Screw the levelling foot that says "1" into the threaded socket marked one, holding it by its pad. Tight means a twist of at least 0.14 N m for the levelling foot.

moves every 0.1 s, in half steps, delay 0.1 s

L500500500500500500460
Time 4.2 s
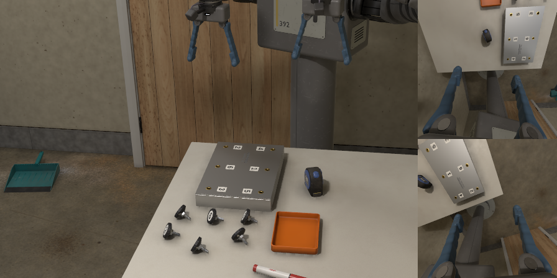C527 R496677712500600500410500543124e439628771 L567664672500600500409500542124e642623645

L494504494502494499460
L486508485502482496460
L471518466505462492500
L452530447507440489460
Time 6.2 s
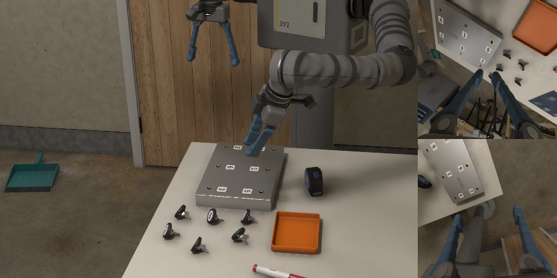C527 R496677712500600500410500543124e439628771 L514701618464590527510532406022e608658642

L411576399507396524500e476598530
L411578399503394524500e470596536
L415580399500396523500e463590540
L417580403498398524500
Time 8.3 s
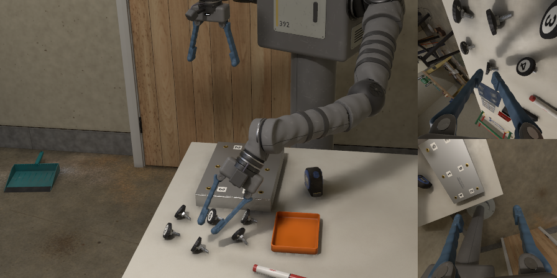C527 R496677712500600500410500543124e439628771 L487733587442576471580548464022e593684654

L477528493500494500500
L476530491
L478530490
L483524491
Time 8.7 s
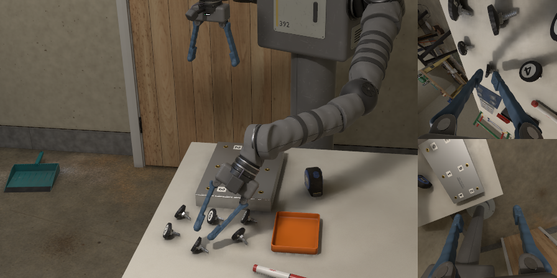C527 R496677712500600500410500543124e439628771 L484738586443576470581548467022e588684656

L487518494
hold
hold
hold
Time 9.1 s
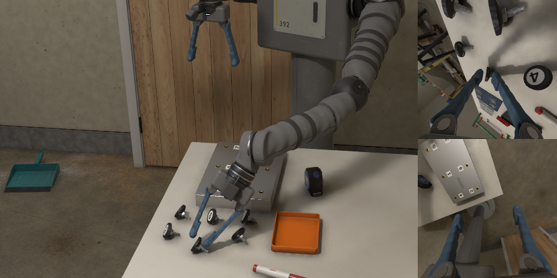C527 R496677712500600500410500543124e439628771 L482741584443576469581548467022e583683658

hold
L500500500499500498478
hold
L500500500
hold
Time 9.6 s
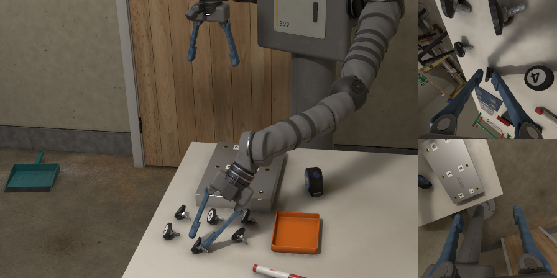C527 R496677712500600500410500543124e439628771 L482741584443576469582547467022e583683658

hold
hold
L500500500
L500490500
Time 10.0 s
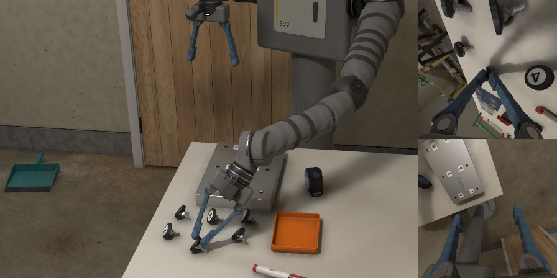C527 R496677712500600500410500543124e439628771 L482741584444576469582547467007e583682658

L500476500
L500448500
L501426502
L506416515
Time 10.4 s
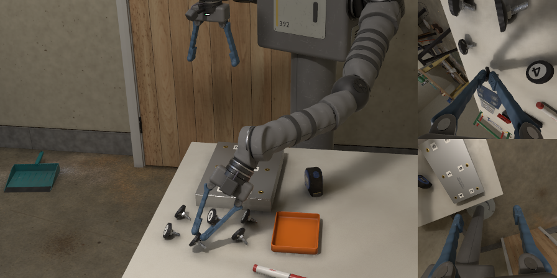C527 R496677712500600500410500543124e439628771 L482736584444576469582547467007e584682657

L513422534501502502500e556484469
L524442565503504501500e581500471
L534466594503508501500
L543486616502508499500
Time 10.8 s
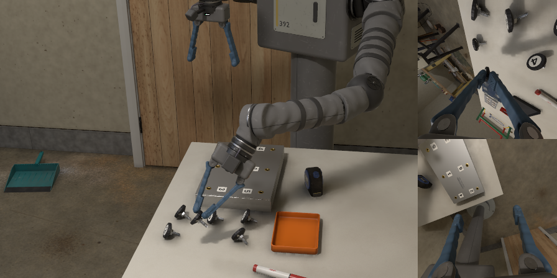C527 R496677712500600500410500543124e439628771 L483725588443576468582547467007e592680652

L549496627502510499500
L550502633502510499500
L551504635502510499500
L551504637502510499500
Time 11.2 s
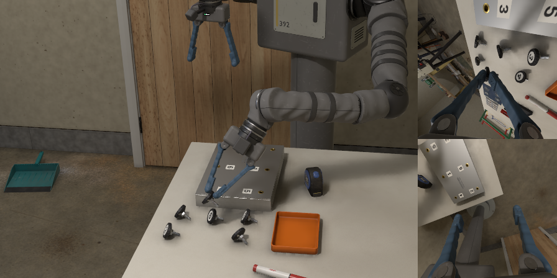C527 R496677712500600500410500543124e439628771 L492723610442576471580547463007e608684650

L550502636503508501500
L550502636503508501500
L551502635502510499500
L549504631502510499500
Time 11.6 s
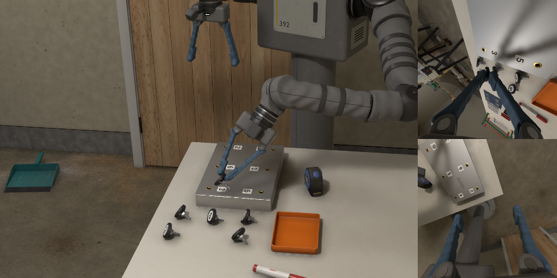C527 R496677712500600500410500543124e439628771 L500723631440576474578547459007e620688651

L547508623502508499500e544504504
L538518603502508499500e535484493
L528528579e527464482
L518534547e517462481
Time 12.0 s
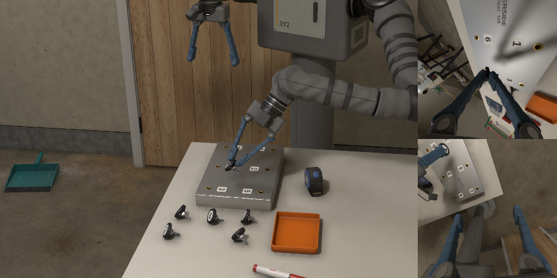C527 R496677712500600500410500543124e439628771 L507725649439576476576547456007e627689652

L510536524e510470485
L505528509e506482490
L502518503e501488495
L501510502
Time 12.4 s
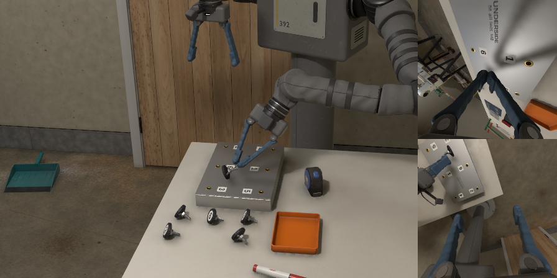C527 R496677712500600500410500543124e439628771 L508730654439576477576547455000e629684650

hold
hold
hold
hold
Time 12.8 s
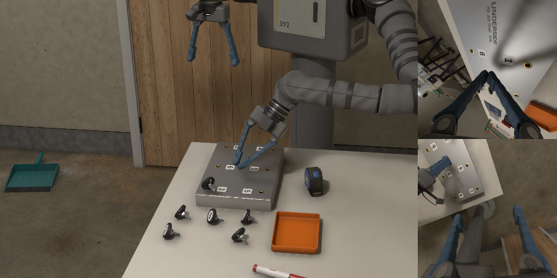C527 R496677712500600500410500543124e439628771 L509731654439576478576547456000e629683649

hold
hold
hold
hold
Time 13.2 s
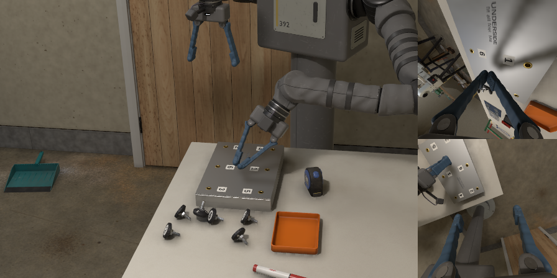C527 R496677712500600500410500543124e439628771 L509731654439576478576547456000e629683649

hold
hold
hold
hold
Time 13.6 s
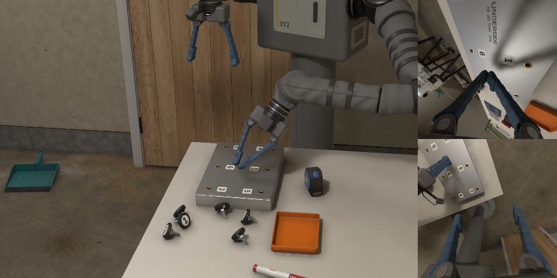C527 R496677712500600500410500543124e439628771 L509731654439576478576547456000e629683649

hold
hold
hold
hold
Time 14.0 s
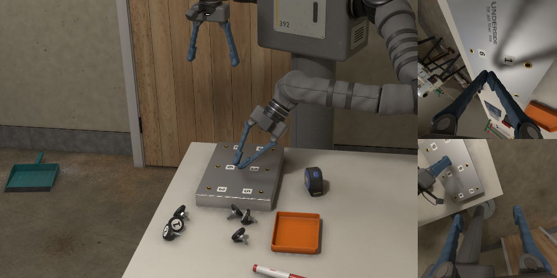C527 R496677712500600500410500543124e439628771 L509731654439576478576547456000e629683649

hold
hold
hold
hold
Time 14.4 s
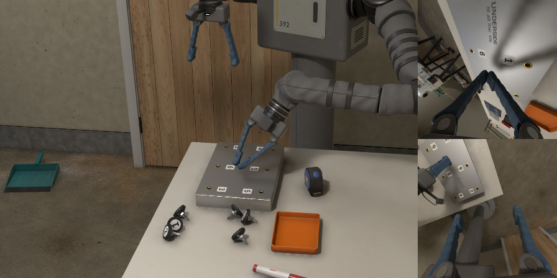C527 R496677712500600500410500543124e439628771 L509731654439576478576547456000e629683649

hold
L498500489501506495522
L495498475502512487500
L488496452504522475500
L484496430506534464500
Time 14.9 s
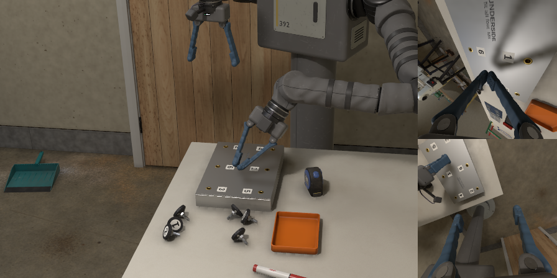C527 R496677712500600500410500543124e439628771 L508731652441578479576546454000e629682649

L480496410508544454500
L479498397508550447500
L477502393506554443500
L476508391502554441500
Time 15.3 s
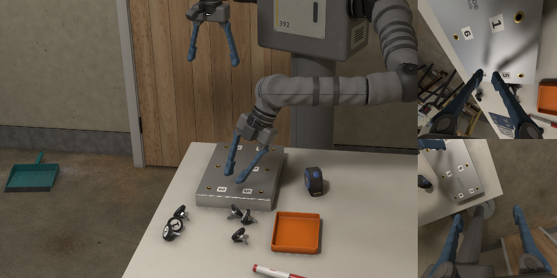C527 R496677712500600500410500543124e439628771 L505731637461592495573527437022e617671644

L479512397498550445500
L482514402496546449500
L487514419495538459500
L490510439494528471500
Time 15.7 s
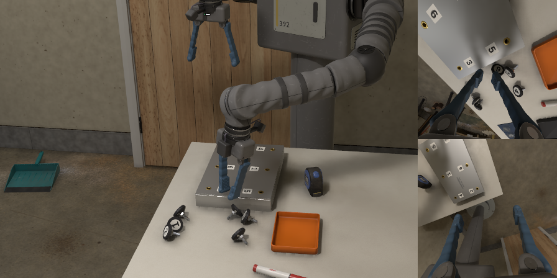C527 R496677712500600500410500543124e439628771 L502733623486599502559510420022e590659646

L494506462494518482500
hold
hold
hold
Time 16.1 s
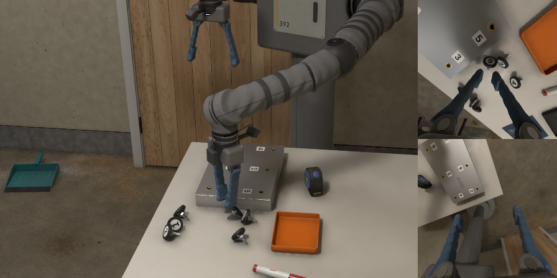C527 R496677712500600500410500543124e439628771 L500734615499600501549501413022e573656654

hold
hold
hold
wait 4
L500512500499498498500
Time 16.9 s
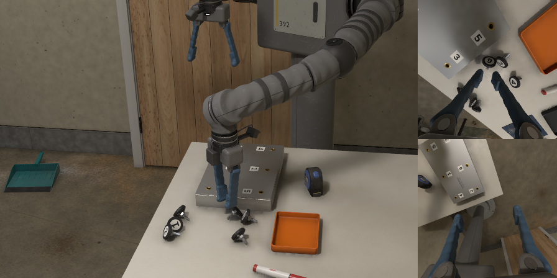C527 R496677712500600500410500543124e439628771 L500735615500600500549500413022e573656654

L499524498
L499542498499496498500
L501550497500494500500
L502552499
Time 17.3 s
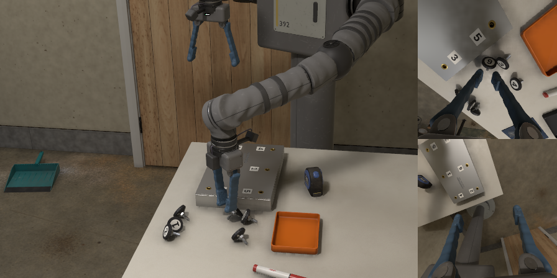C527 R496677712500600500410500543124e439628771 L500739615500600500550500413022e571657655

L502546499
L499534498
L500526500
L499514498
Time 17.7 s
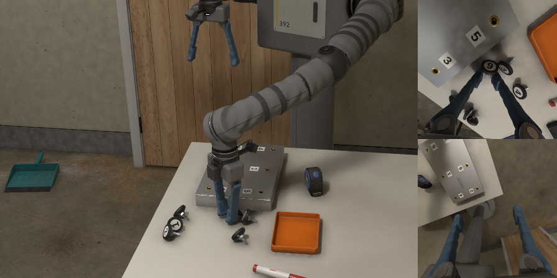C527 R496677712500600500410500543124e439628771 L500746615500600500552500414022e569662658

hold
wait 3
L500502500500500500478
hold
hold
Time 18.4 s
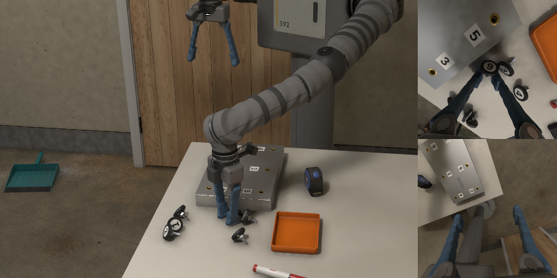C527 R496677712500600500410500543124e439628771 L500747615500600500552500414022e569663658

hold
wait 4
L500498500
L500496500500498500500
L500494500500486500500
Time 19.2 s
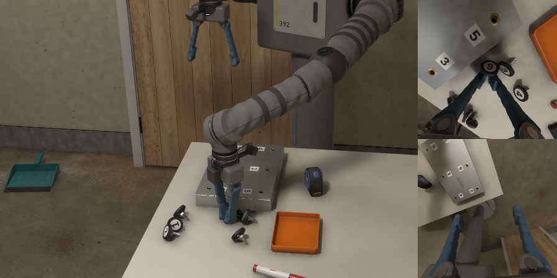C527 R496677712500600500410500543124e439628771 L500747615500600500552500414006e568663659

L498492501500470500500
L498492501501446502500
L497494502502424503500
L497498499503408505500
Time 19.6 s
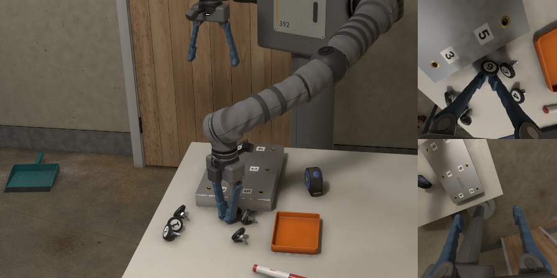C527 R496677712500600500410500543124e439628771 L500746615500600500567500426006e569662658

L496500500503398505500
L496500500503394505500
L497500502503392505500
L497500502501392506500
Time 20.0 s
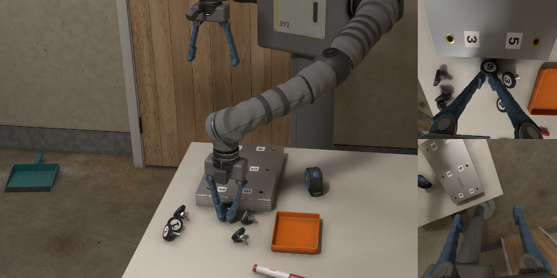C527 R496677712500600500410500543124e439628771 L499746615497600501596503472006e571663657

L497500502501392506500
L496500500500392507500
L496498500499392505500
L497500499499392505500e518518494
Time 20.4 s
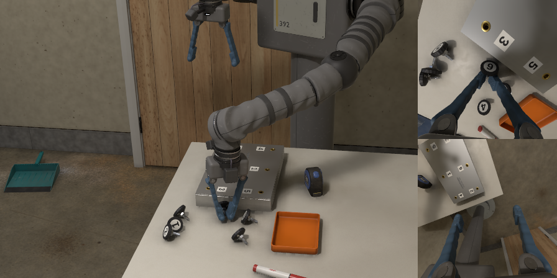C527 R496677712500600500410500543124e439628771 L499746615494600498595507531006e575664655

L496500500499392505500
L497500499496392505500
L497498499495390503500
L498500501495390503500
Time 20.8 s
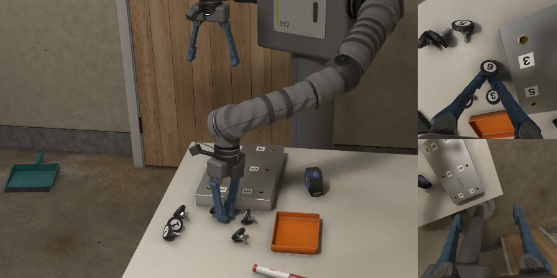C527 R496677712500600500410500543124e439628771 L498746615494600492561510578006e577667654

L498500501495392503500
L498502501494396501500
L498500501494404501500
L498504501496422500500
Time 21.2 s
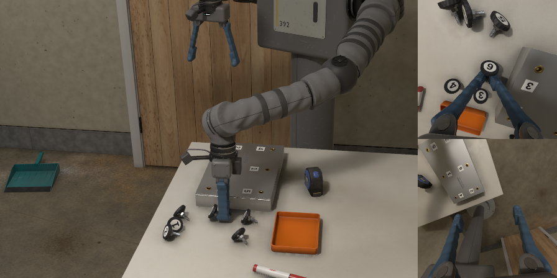C527 R496677712500600500410500543124e439628771 L498746615499599487507513599006e575668656

L500504500497444499500
L500506500497468499500
L500506500
L500504500498494501500
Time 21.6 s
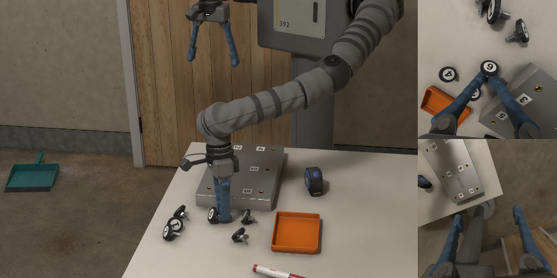C527 R496677712500600500410500543124e439628771 L498746615503599485477515596006e571668658

hold
hold
hold
hold
L500500500502500499510
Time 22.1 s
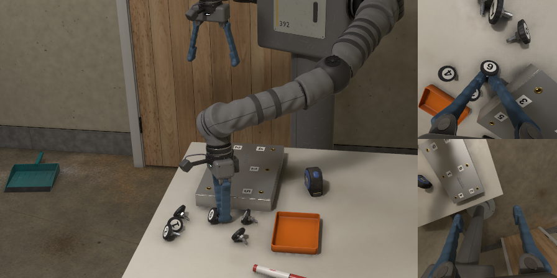C527 R496677712500600500410500543124e439628771 L498747615503599485475515596006e571669658

L500500500502500499509
hold
hold
hold
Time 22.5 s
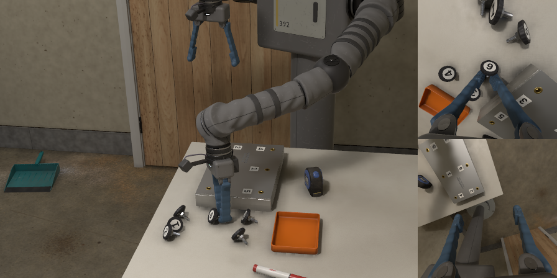C527 R496677712500600500410500543124e439628771 L498746615503599486475515596016e571668659

hold
L501500502
L499492503
L499474505
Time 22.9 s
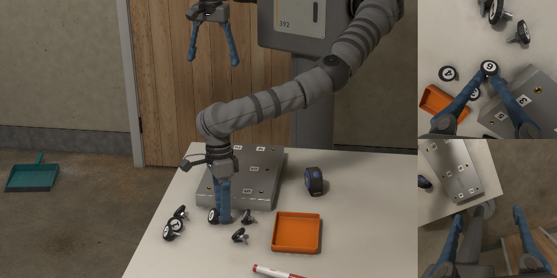C527 R496677712500600500410500543124e439628771 L498746615503599486476515596015e571668659

L497450506
L498434508
L499432510
L500444507
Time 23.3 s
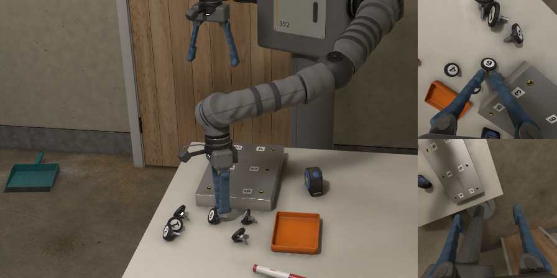C527 R496677712500600500410500543124e439628771 L498739616503599485476515596015e572665657

L500466507
hold
L499494503500500500500
L500498500
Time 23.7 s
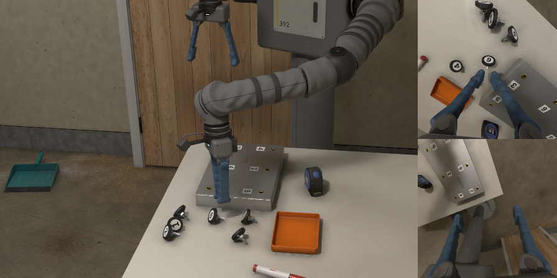C527 R496677712500600500410500543124e439628771 L497733617503599486475515596015e574662655

hold
hold
L497500499502512499503
L494500497502526496500
L486496496505552492500
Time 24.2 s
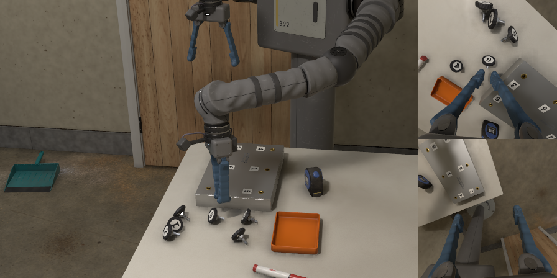C527 R496677712500600500410500543124e439628771 L497733617503599486477515596015e574661655

L481494495507574489500
L478492494510594485500
L478492494508606482500
L479492496507612480500
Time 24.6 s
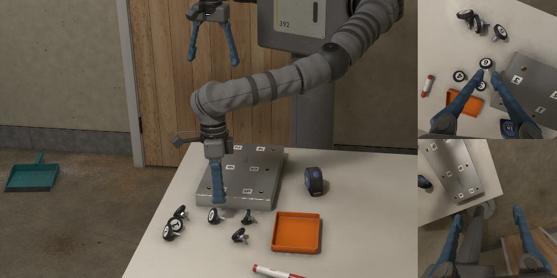C527 R496677712500600500410500543124e439628771 L495733616504599488512511599018e569659658

L479492496502616480500
L479492496499616479500
L478496494497616479500
L474496492492616479500
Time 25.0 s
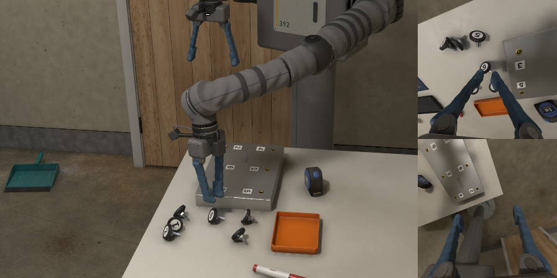C527 R496677712500600500410500543124e439628771 L492731616507599488568504573018e559656665

L471496489489616481500
L468498484485616483500
L464502482484616484500
L461504481483616487500
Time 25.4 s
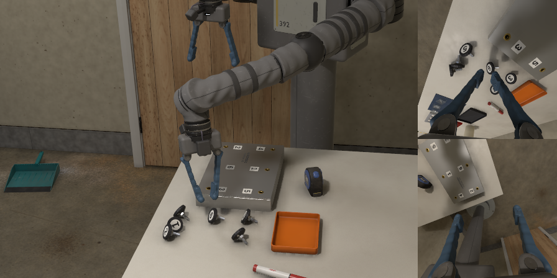C527 R496677712500600500410500543124e439628771 L487731614507597478598497518018e556655668

L459506482481616491500e538510466
L460506484480616493500
L461506486478614499500
L462506487478614502500
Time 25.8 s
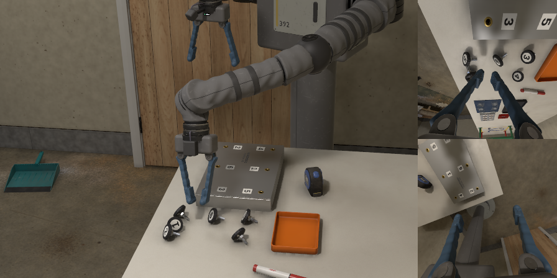C527 R496677712500600500410500543124e439628771 L481732611496594467589489456018e561656663

L464506491480614505500
L466508494481612507500
L469508495483604510500
L475506496487584510500
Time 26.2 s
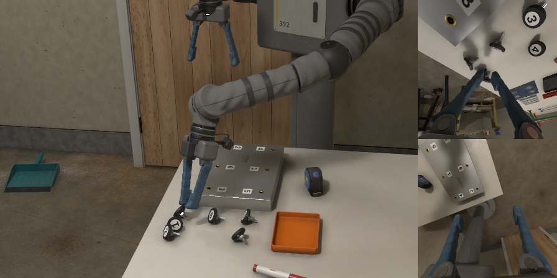C527 R496677712500600500410500543124e439628771 L475733610473590466547482413018e571658656

L482502497491560508500
L489502497494536506500
hold
hold
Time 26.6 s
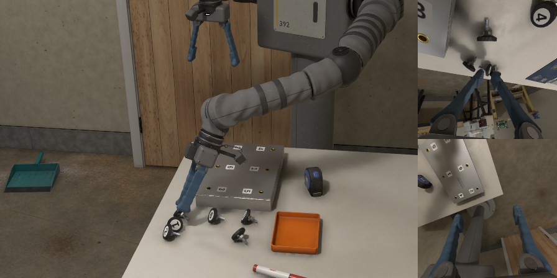C527 R496677712500600500410500543124e439628771 L472734609458587475511477403018e577661653

hold
hold
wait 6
L496506500
L492514498500498500500
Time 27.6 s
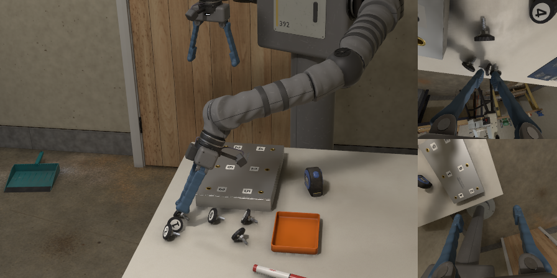C527 R496677712500600500410500543124e439628771 L472734609456587475508477403018e578662653

L486524496502496499500
L484530493502494499500
L483532491
L486528492
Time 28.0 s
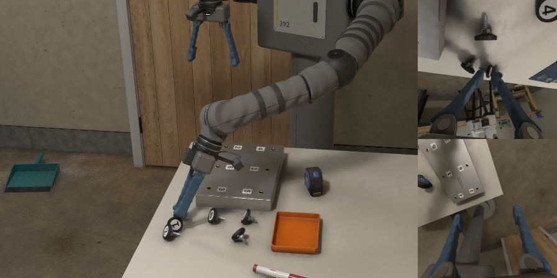C527 R496677712500600500410500543124e439628771 L470737608457587475510477403018e574663655

L489522493
L492516495
hold
hold
